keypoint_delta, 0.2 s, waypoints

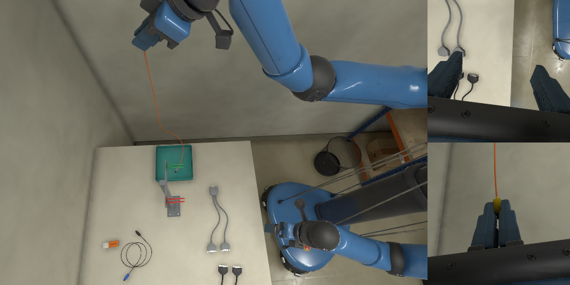R -110 350 364, -65 75 14, -10 10 -99, 9. L 294 900 70, -21 97 13, 97 23 -11, 94. Camera 1117, 6 91 41, 100 -6 0

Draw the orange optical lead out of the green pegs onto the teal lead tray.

R500500500499501491501499509
